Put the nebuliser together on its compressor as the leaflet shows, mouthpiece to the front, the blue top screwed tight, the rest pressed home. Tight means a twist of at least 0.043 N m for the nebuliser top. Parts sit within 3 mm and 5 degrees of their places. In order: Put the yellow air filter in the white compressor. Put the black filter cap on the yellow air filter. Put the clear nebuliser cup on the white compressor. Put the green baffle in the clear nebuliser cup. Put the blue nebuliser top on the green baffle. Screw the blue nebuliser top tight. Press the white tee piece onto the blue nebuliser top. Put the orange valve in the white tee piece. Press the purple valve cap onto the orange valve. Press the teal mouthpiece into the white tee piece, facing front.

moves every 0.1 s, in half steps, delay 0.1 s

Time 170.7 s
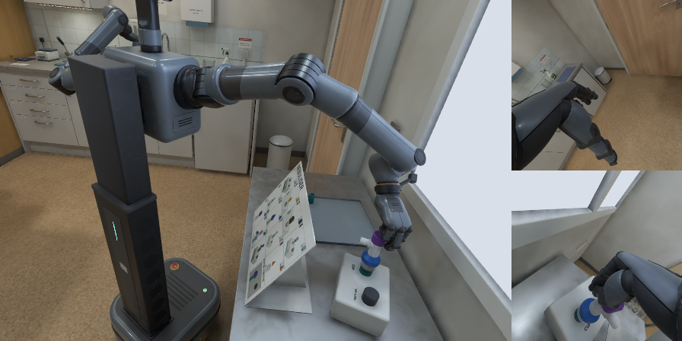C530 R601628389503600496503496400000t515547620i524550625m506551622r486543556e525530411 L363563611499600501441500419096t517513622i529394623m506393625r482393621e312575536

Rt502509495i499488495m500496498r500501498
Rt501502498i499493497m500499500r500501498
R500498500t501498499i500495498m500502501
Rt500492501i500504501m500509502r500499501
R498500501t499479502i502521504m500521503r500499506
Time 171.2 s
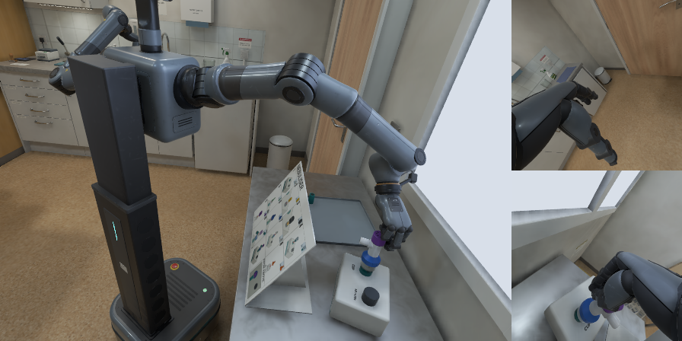C530 R601628389503600496503496400000t515542620i524550625m506553624r486543554e525530411 L363563611499600501441500419096t517513622i529394623m506393625r482393621e312575536

Rt500471502i503528503m500526502r500499509
Ri502526500m500520500r500498510
Rr500498507
Rt501496501i501506498m500503499r500499504
hold
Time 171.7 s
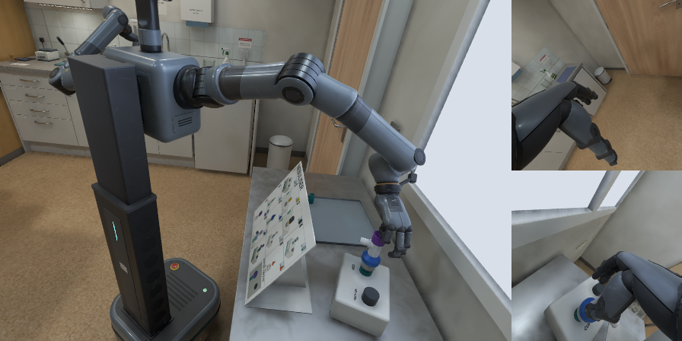C530 R600628389503600496503496400051t515513622i527581627m506581625r487540565e525530411 L363563611499600501441500419096t517513622i529394623m506393625r482393621e312575536

Ri500500499r500500501
Ri500499499
R500498500t501501500
R500486500503500501500m500499500
R500474500506500504500t501501501
R494472500506500504500
R486478503503500503500
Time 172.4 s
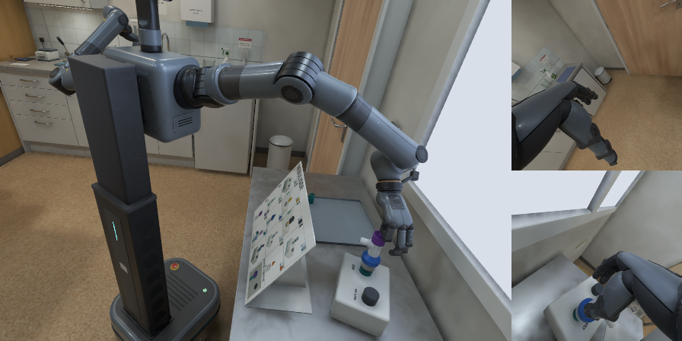C530 R600625389502600498503498400050t516513623i527580625m506580625r487540567e524529410 L363563611499600501441500419096t517513622i529394623m506393625r482393621e312575536

R479488505
R477496506501500502500
R479500505
R480502505
R486502503
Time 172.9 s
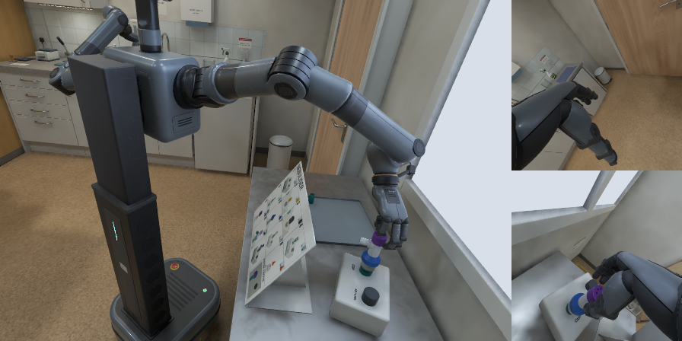C530 R595622390500600500503500400050t517514624i527580625m506580625r487540567e520526406 L363563611499600501441500419096t517513622i529394623m506393625r482393621e312575536

R492502503
hold
hold
hold
Rt500505500i500495500m500494500
hold
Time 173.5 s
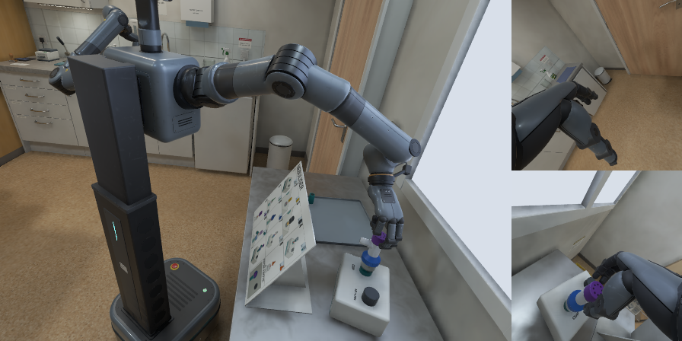C530 R593622391500600500503500400050t517514624i527580625m506580625r487540567e519525405 L363563611499600501441500419096t517513622i529394623m506393625r482393621e312575536

Ri499495500m500494500
Rt500504500i499494500m500494500
Rt500505500i499494500m500494500
Ri499494500m500494500
Rt500505500i499494500m500497500
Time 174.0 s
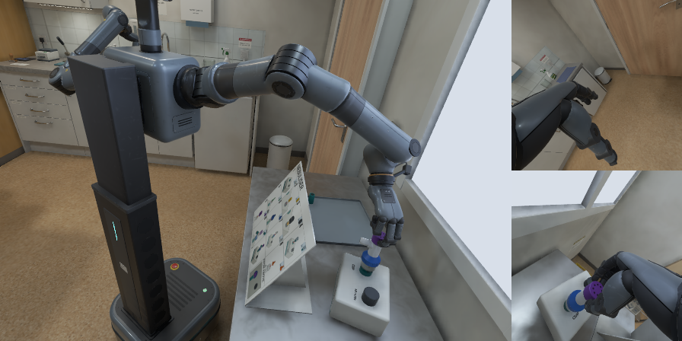C530 R593622391500600500503500400034t517520624i526571625m506570625r487540567e519525405 L363563611499600501441500419096t517513622i529394623m506393625r482393621e312575536

Rt500501499i499494499m500500499
Rt501518495i499491497m500491496r500500499
Rt504534488i499484495m500483493r500500497
Rt504535487i499484494m500483493
Rt504534488i499483495r500500497
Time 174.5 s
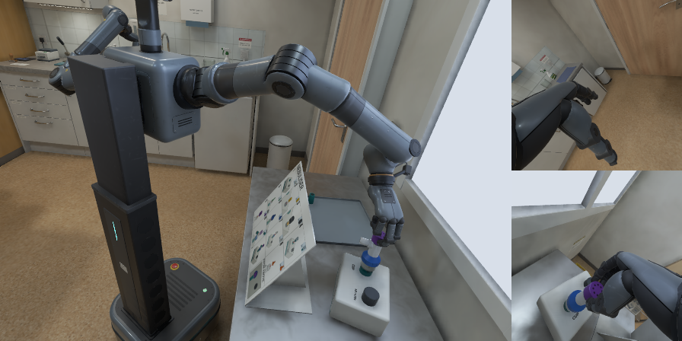C530 R593622391500600500503500400028t516523623i525567625m506568624r487540566e519525405 L363563611499600501441500419096t517513622i529394623m506393625r482393621e312575536

Rt504533488m500483493r500500497
Rr500500497
Rr500500497
hold
Rr500501497
